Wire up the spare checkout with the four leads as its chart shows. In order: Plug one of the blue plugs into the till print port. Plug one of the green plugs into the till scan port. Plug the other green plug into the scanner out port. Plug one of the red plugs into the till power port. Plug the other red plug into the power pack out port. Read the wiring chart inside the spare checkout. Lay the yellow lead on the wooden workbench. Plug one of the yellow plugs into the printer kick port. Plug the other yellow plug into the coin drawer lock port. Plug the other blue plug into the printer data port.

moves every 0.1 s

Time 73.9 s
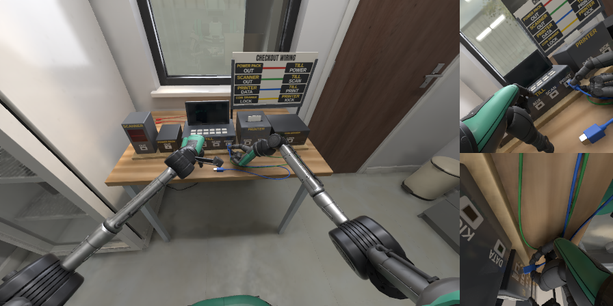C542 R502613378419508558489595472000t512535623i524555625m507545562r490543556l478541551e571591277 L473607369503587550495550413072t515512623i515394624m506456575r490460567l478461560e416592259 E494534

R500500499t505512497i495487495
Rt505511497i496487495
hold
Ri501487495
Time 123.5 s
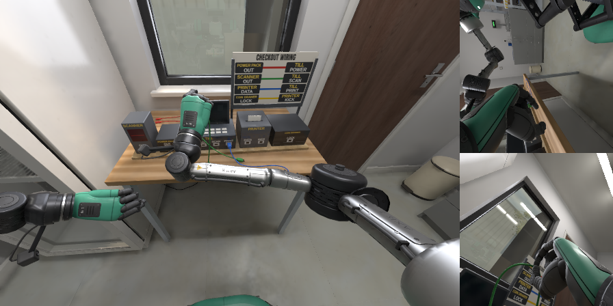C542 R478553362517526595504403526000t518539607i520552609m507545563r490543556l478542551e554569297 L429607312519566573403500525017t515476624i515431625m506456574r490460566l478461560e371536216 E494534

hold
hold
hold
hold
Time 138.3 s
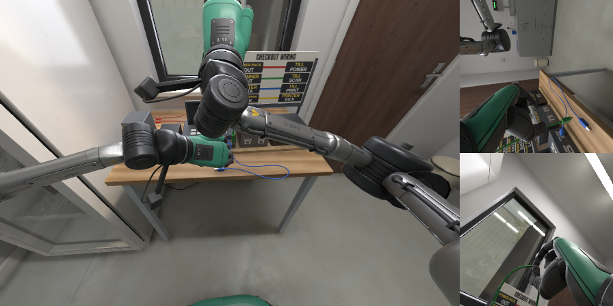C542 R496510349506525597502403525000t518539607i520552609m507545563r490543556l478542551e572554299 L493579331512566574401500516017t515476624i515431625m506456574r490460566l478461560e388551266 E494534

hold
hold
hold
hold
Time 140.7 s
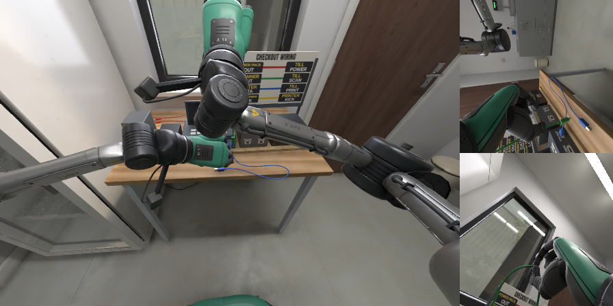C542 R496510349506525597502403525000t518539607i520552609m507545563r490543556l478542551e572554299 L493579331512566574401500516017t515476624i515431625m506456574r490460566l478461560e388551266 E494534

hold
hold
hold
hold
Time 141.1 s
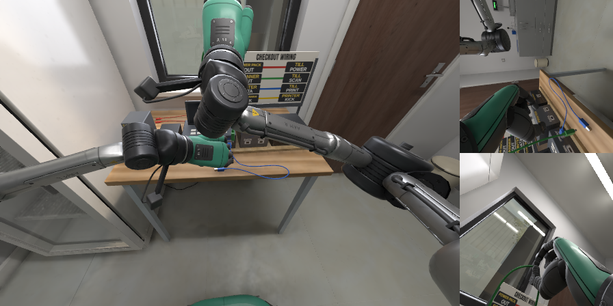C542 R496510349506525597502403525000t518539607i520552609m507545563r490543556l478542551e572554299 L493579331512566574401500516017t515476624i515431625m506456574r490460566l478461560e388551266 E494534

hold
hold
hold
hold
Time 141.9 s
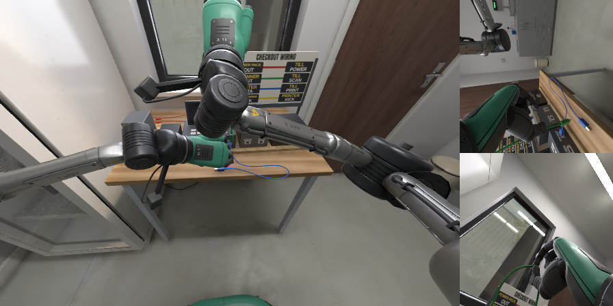C542 R496510349506525597502403525000t518539607i520552609m507545563r490543556l478542551e572554299 L493579331512566574401500516017t515476624i515431625m506456574r490460566l478461560e388551266 E494534

hold
hold
hold
hold
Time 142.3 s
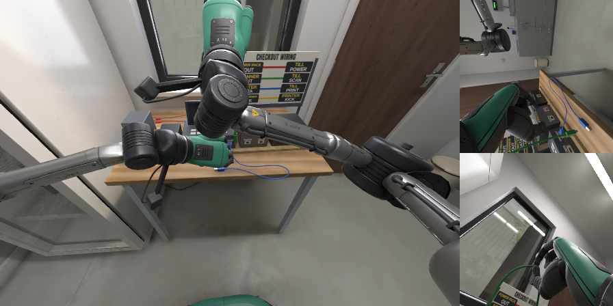C542 R496510349506525597502403525000t518539607i520552609m507545563r490543556l478542551e572554299 L493579331512566574401500516017t515476624i515431625m506456574r490460566l478461560e388551266 E494534

hold
hold
hold
hold
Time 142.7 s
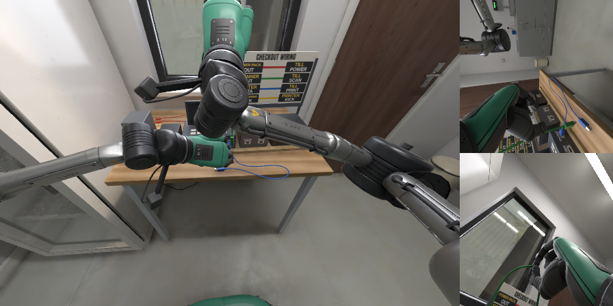C542 R496510349506525597502403525000t518539607i520552609m507545563r490543556l478542551e572554299 L493579331512566574401500516017t515476624i515431625m506456574r490460566l478461560e388551266 E494534

hold
hold
hold
hold
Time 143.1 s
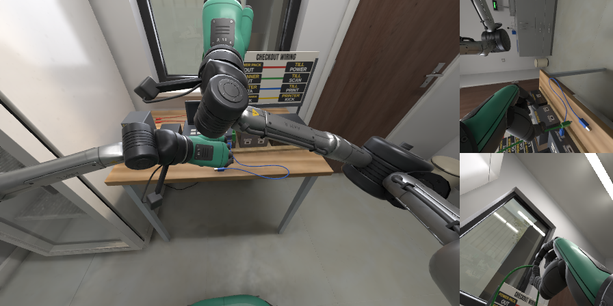C542 R496510349506525597502403525000t518539607i520552609m507545563r490543556l478542551e572554299 L493579331512566574401500516017t515476624i515431625m506456574r490460566l478461560e388551266 E494534

hold
hold
hold
hold
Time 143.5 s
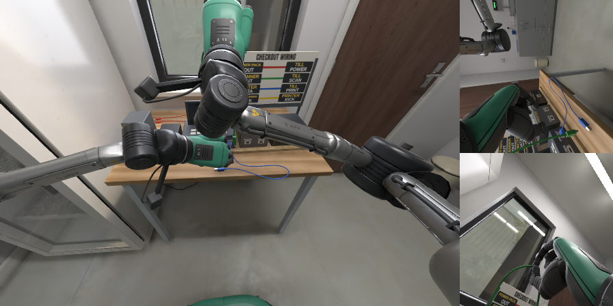C542 R496510349506525597502403525000t518539607i520552609m507545563r490543556l478542551e572554299 L493579331512566574401500516017t515476624i515431625m506456574r490460566l478461560e388551266 E494534

hold
hold
hold
hold
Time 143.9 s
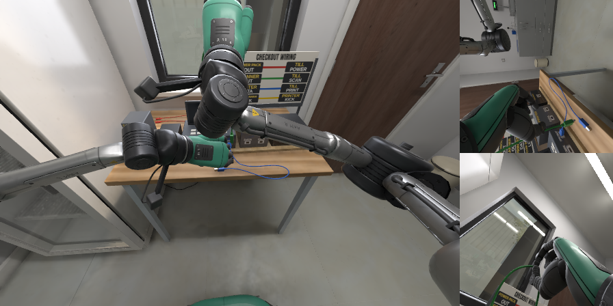C542 R496510349506525597502403525000t518539607i520552609m507545563r490543556l478542551e572554299 L493579331512566574401500516017t515476624i515431625m506456574r490460566l478461560e388551266 E494534

hold
hold
hold
hold
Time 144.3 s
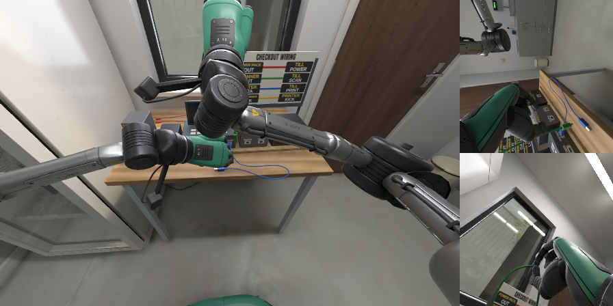C542 R496510349506525597502403525000t518539607i520552609m507545563r490543556l478542551e572554299 L493579331512566574401500516017t515476624i515431625m506456574r490460566l478461560e388551266 E494534

hold
hold
hold
hold
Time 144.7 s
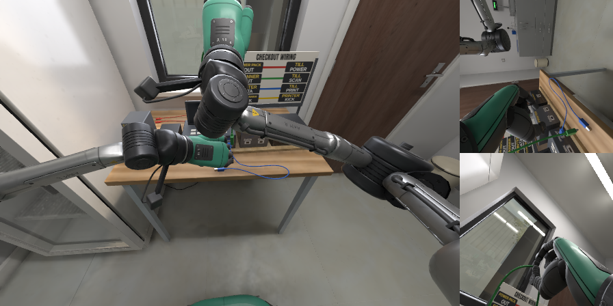C542 R496510349506525597502403525000t518539607i520552609m507545563r490543556l478542551e572554299 L493579331512566574401500516017t515476624i515431625m506456574r490460566l478461560e388551266 E494534

hold
hold
hold
hold
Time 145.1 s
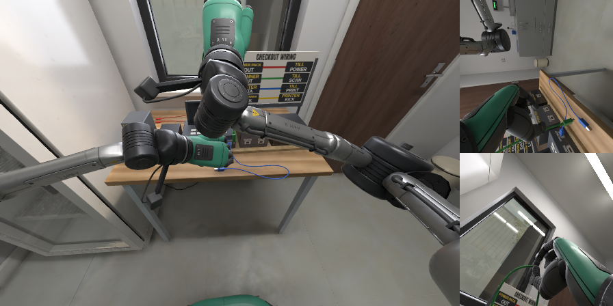C542 R496510349506525597502403525000t518539607i520552609m507545563r490543556l478542551e572554299 L493579331512566574401500516017t515476624i515431625m506456574r490460566l478461560e388551266 E494534

hold
hold
hold
hold
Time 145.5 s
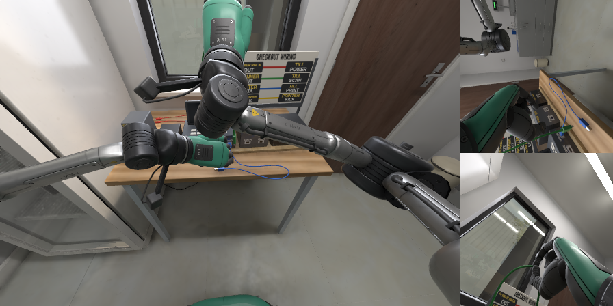C542 R496510349506525597502403525000t518539607i520552609m507545563r490543556l478542551e572554299 L493579331512566574401500516017t515476624i515431625m506456574r490460566l478461560e388551266 E494534

hold
hold
hold
hold
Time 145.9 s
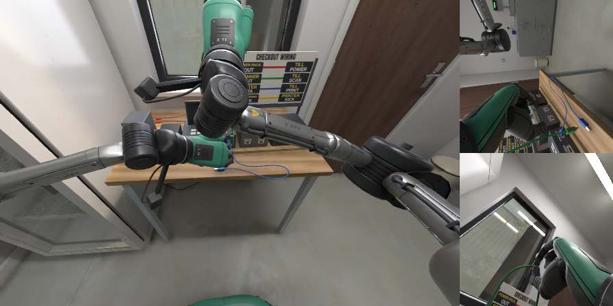C542 R496510349506525597502403525000t518539607i520552609m507545563r490543556l478542551e572554299 L493579331512566574401500516017t515476624i515431625m506456574r490460566l478461560e388551266 E494534

hold
hold
hold
hold
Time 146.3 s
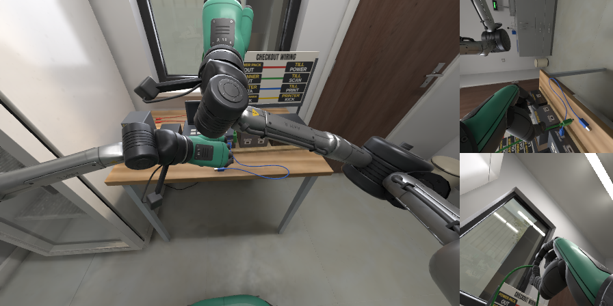C542 R496510349506525597502403525000t518539607i520552609m507545563r490543556l478542551e572554299 L493579331512566574401500516017t515476624i515431625m506456574r490460566l478461560e388551266 E494534

hold
hold
hold
hold
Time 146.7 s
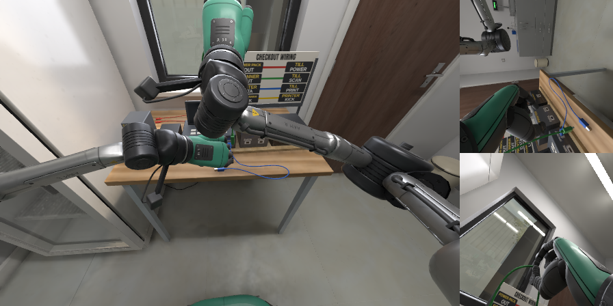C542 R496510349506525597502403525000t518539607i520552609m507545563r490543556l478542551e572554299 L493579331512566574401500516017t515476624i515431625m506456574r490460566l478461560e388551266 E494534

hold
hold
hold
hold
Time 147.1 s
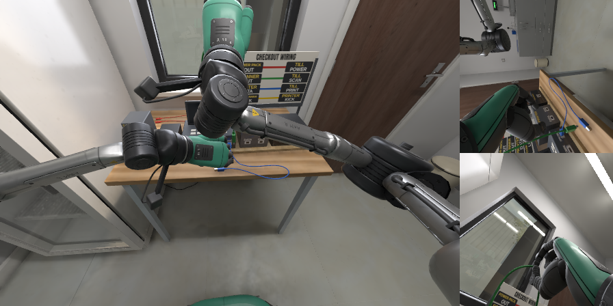C542 R496510349506525597502403525000t518539607i520552609m507545563r490543556l478542551e572554299 L493579331512566574401500516017t515476624i515431625m506456574r490460566l478461560e388551266 E494534

hold
hold
hold
hold
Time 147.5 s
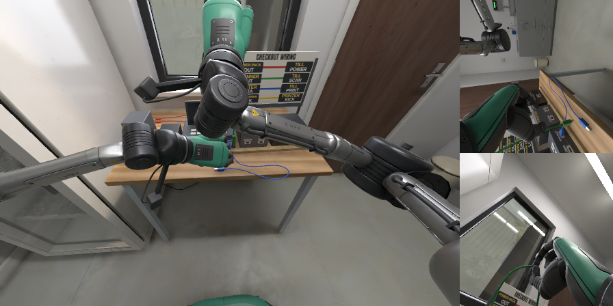C542 R496510349506525597502403525000t518539607i520552609m507545563r490543556l478542551e572554299 L493579331512566574401500516017t515476624i515431625m506456574r490460566l478461560e388551266 E494534

hold
hold
hold
hold
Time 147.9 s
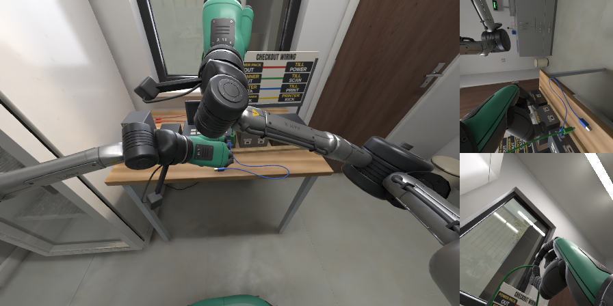C542 R496510349506525597502403525000t518539607i520552609m507545563r490543556l478542551e572554299 L493579331512566574401500516017t515476624i515431625m506456574r490460566l478461560e388551266 E494534

hold
hold
hold
hold
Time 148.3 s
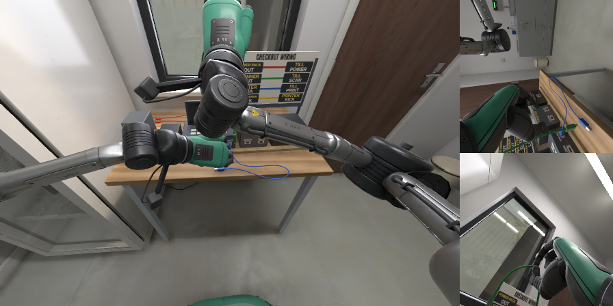C542 R496510349506525597502403525000t518539607i520552609m507545563r490543556l478542551e572554299 L493579331512566574401500516017t515476624i515431625m506456574r490460566l478461560e388551266 E494534

hold
hold
hold
hold
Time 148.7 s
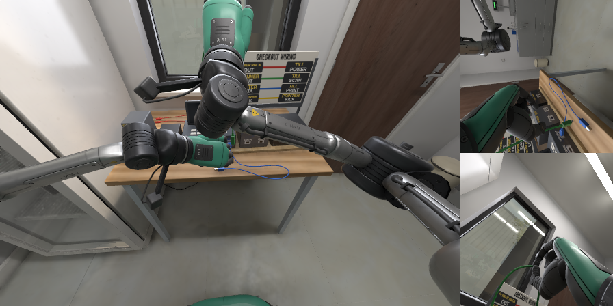C542 R496510349506525597502403525000t518539607i520552609m507545563r490543556l478542551e572554299 L493579331512566574401500516017t515476624i515431625m506456574r490460566l478461560e388551266 E494534

hold
hold
hold
hold
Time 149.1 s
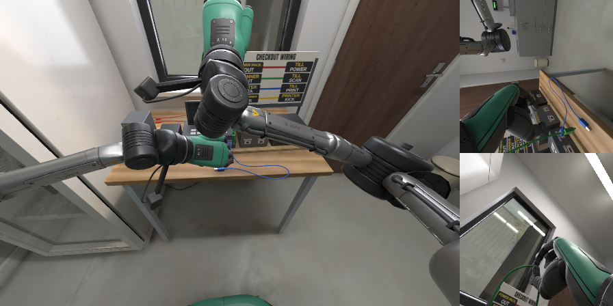C542 R496510349506525597502403525000t518539607i520552609m507545563r490543556l478542551e572554299 L493579331512566574401500516017t515476624i515431625m506456574r490460566l478461560e388551266 E494534

hold
hold
hold
hold
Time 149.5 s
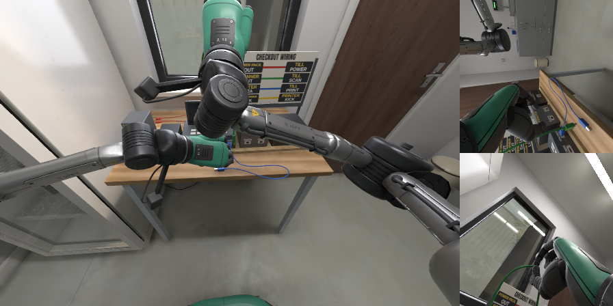C542 R496510349506525597502403525000t518539607i520552609m507545563r490543556l478542551e572554299 L493579331512566574401500516017t515476624i515431625m506456574r490460566l478461560e388551266 E494534

hold
hold
hold
hold
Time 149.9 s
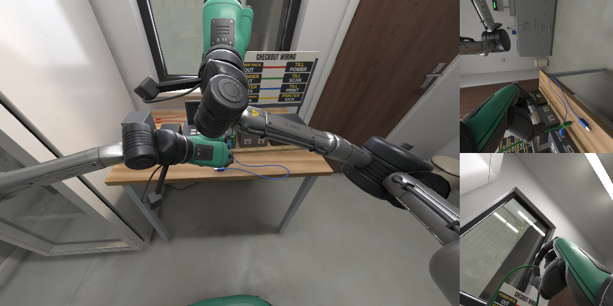C542 R496510349506525597502403525000t518539607i520552609m507545563r490543556l478542551e572554299 L493579331512566574401500516017t515476624i515431625m506456574r490460566l478461560e388551266 E494534

hold
hold
hold
hold
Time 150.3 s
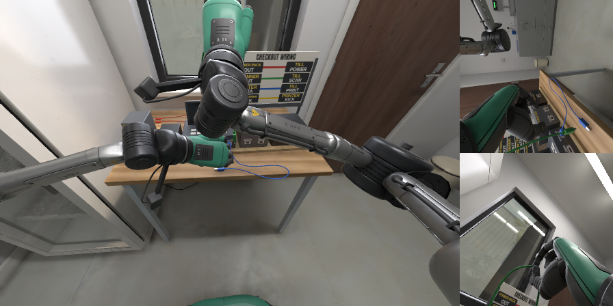C542 R496510349506525597502403525000t518539607i520552609m507545563r490543556l478542551e572554299 L493579331512566574401500516017t515476624i515431625m506456574r490460566l478461560e388551266 E494534

hold
hold
hold
hold
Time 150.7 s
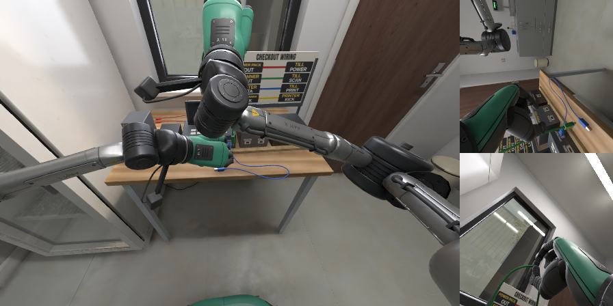C542 R496510349506525597502403525000t518539607i520552609m507545563r490543556l478542551e572554299 L493579331512566574401500516017t515476624i515431625m506456574r490460566l478461560e388551266 E494534

hold
hold
hold
hold
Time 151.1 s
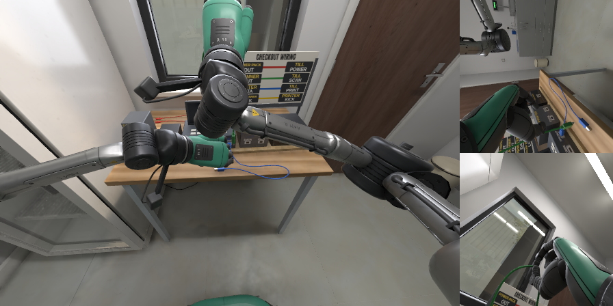C542 R496510349506525597502403525000t518539607i520552609m507545563r490543556l478542551e572554299 L493579331512566574401500516017t515476624i515431625m506456574r490460566l478461560e388551266 E494534

hold
hold
hold
hold
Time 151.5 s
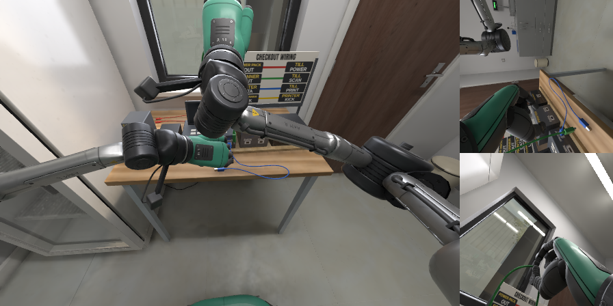C542 R496510349506525597502403525000t518539607i520552609m507545563r490543556l478542551e572554299 L493579331512566574401500516017t515476624i515431625m506456574r490460566l478461560e388551266 E494534

hold
hold
hold
hold
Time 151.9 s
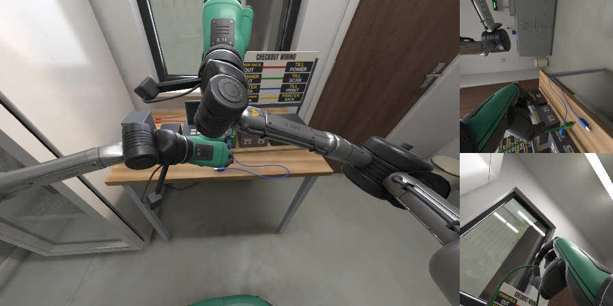C542 R496510349506525597502403525000t518539607i520552609m507545563r490543556l478542551e572554299 L493579331512566574401500516017t515476624i515431625m506456574r490460566l478461560e388551266 E494534

hold
hold
hold
hold
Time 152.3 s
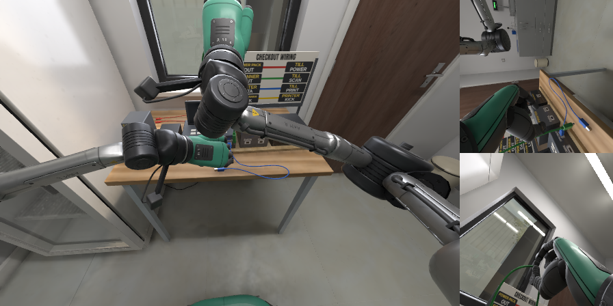C542 R496510349506525597502403525000t518539607i520552609m507545563r490543556l478542551e572554299 L493579331512566574401500516017t515476624i515431625m506456574r490460566l478461560e388551266 E494534

hold
hold
hold
hold
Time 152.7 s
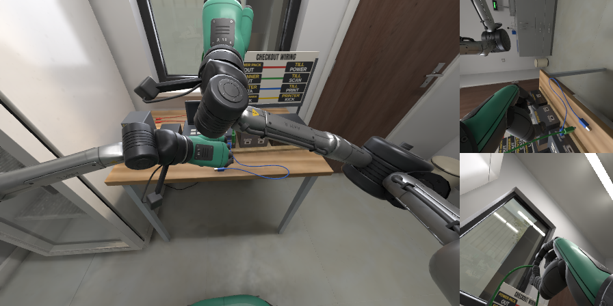C542 R496510349506525597502403525000t518539607i520552609m507545563r490543556l478542551e572554299 L493579331512566574401500516017t515476624i515431625m506456574r490460566l478461560e388551266 E494534

hold
hold
hold
hold
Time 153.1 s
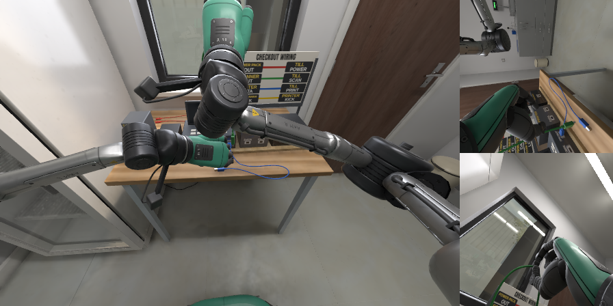C542 R496510349506525597502403525000t518539607i520552609m507545563r490543556l478542551e572554299 L493579331512566574401500516017t515476624i515431625m506456574r490460566l478461560e388551266 E494534

hold
hold
hold
hold
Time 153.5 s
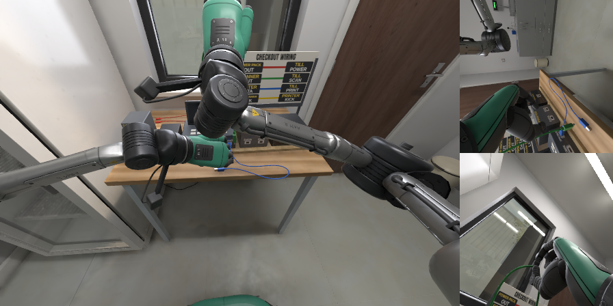C542 R496510349506525597502403525000t518539607i520552609m507545563r490543556l478542551e572554299 L493579331512566574401500516017t515476624i515431625m506456574r490460566l478461560e388551266 E494534

hold
hold
hold
hold
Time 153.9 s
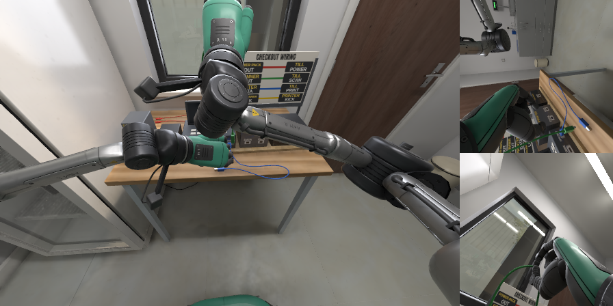C542 R496510349506525597502403525000t518539607i520552609m507545563r490543556l478542551e572554299 L493579331512566574401500516017t515476624i515431625m506456574r490460566l478461560e388551266 E494534

hold
hold
hold
hold
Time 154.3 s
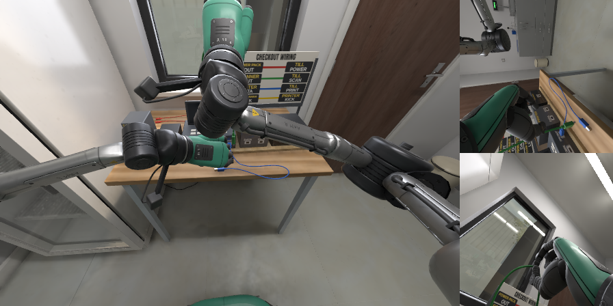C542 R496510349506525597502403525000t518539607i520552609m507545563r490543556l478542551e572554299 L493579331512566574401500516017t515476624i515431625m506456574r490460566l478461560e388551266 E494534

hold
hold
hold
hold
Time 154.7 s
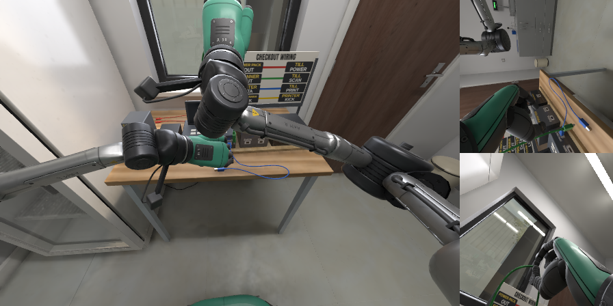C542 R496510349506525597502403525000t518539607i520552609m507545563r490543556l478542551e572554299 L493579331512566574401500516017t515476624i515431625m506456574r490460566l478461560e388551266 E494534

hold
hold
hold
hold
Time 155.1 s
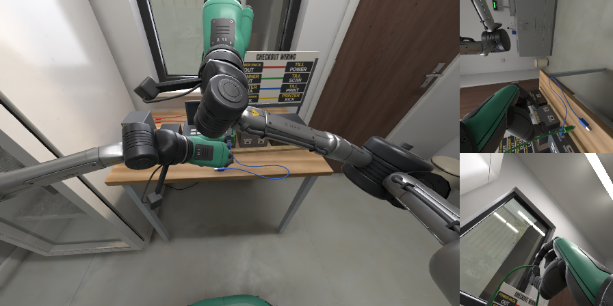C542 R496510349506525597502403525000t518539607i520552609m507545563r490543556l478542551e572554299 L493579331512566574401500516017t515476624i515431625m506456574r490460566l478461560e388551266 E494534

hold
hold
hold
hold
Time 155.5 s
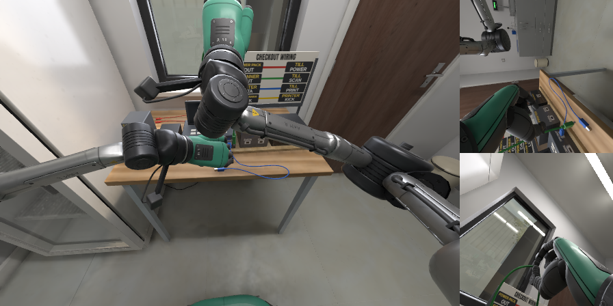C542 R496510349506525597502403525000t518539607i520552609m507545563r490543556l478542551e572554299 L493579331512566574401500516017t515476624i515431625m506456574r490460566l478461560e388551266 E494534

hold
hold
hold
hold
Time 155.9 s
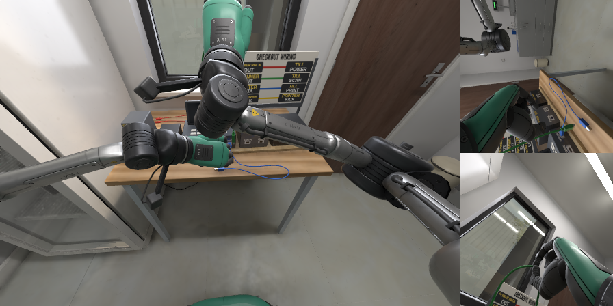C542 R496510349506525597502403525000t518539607i520552609m507545563r490543556l478542551e572554299 L493579331512566574401500516017t515476624i515431625m506456574r490460566l478461560e388551266 E494534

hold
hold
hold
hold
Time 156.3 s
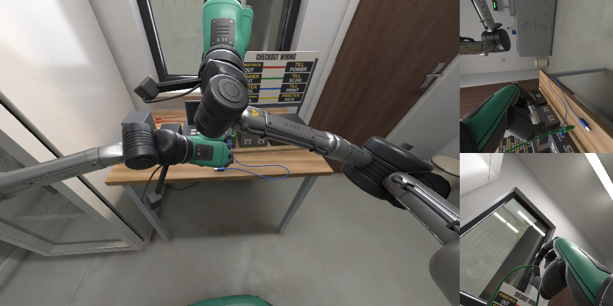C542 R496510349506525597502403525000t518539607i520552609m507545563r490543556l478542551e572554299 L493579331512566574401500516017t515476624i515431625m506456574r490460566l478461560e388551266 E494534

hold
hold
hold
hold
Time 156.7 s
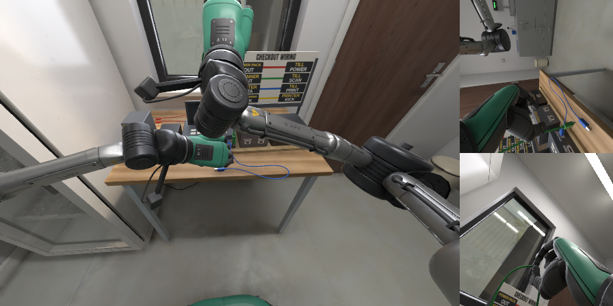C542 R496510349506525597502403525000t518539607i520552609m507545563r490543556l478542551e572554299 L493579331512566574401500516017t515476624i515431625m506456574r490460566l478461560e388551266 E494534

hold
hold
hold
hold
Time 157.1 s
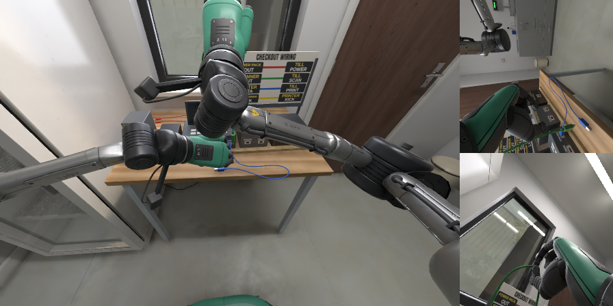C542 R496510349506525597502403525000t518539607i520552609m507545563r490543556l478542551e572554299 L493579331512566574401500516017t515476624i515431625m506456574r490460566l478461560e388551266 E494534

hold
hold
hold
hold
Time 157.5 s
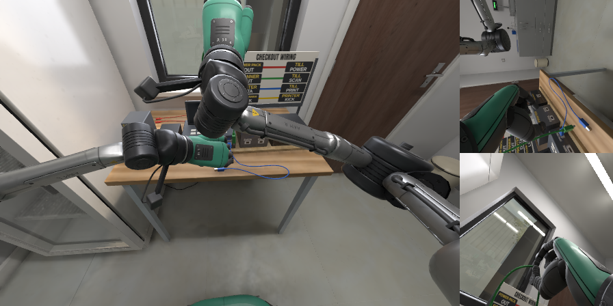C542 R496510349506525597502403525000t518539607i520552609m507545563r490543556l478542551e572554299 L493579331512566574401500516017t515476624i515431625m506456574r490460566l478461560e388551266 E494534

hold
hold
hold
hold
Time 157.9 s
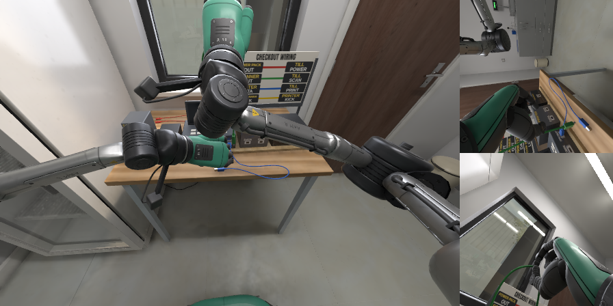C542 R496510349506525597502403525000t518539607i520552609m507545563r490543556l478542551e572554299 L493579331512566574401500516017t515476624i515431625m506456574r490460566l478461560e388551266 E494534

hold
hold
hold
hold
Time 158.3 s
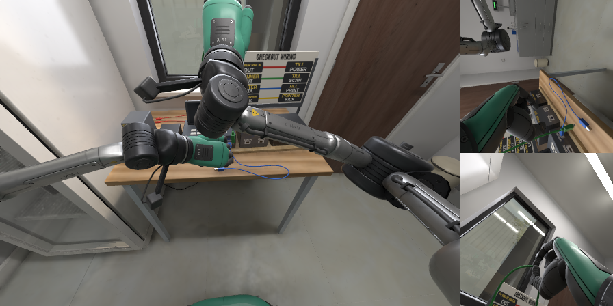C542 R496510349506525597502403525000t518539607i520552609m507545563r490543556l478542551e572554299 L493579331512566574401500516017t515476624i515431625m506456574r490460566l478461560e388551266 E494534

hold
hold
hold
hold
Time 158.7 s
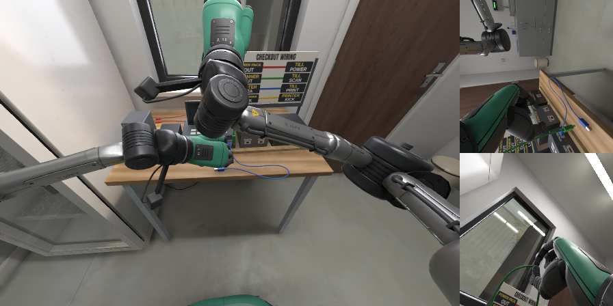C542 R496510349506525597502403525000t518539607i520552609m507545563r490543556l478542551e572554299 L493579331512566574401500516017t515476624i515431625m506456574r490460566l478461560e388551266 E494534

hold
hold
hold
hold
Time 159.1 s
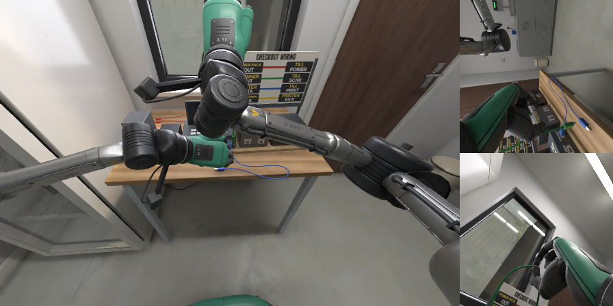C542 R496510349506525597502403525000t518539607i520552609m507545563r490543556l478542551e572554299 L493579331512566574401500516017t515476624i515431625m506456574r490460566l478461560e388551266 E494534

hold
hold
hold
hold
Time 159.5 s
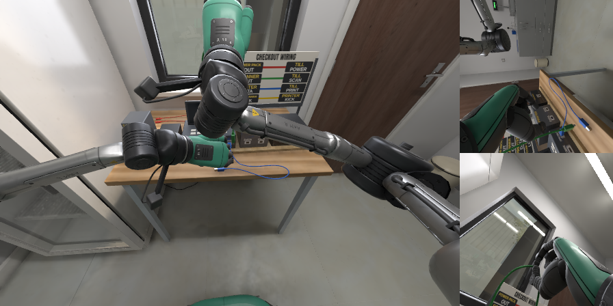C542 R496510349506525597502403525000t518539607i520552609m507545563r490543556l478542551e572554299 L493579331512566574401500516017t515476624i515431625m506456574r490460566l478461560e388551266 E494534

hold
hold
hold
hold
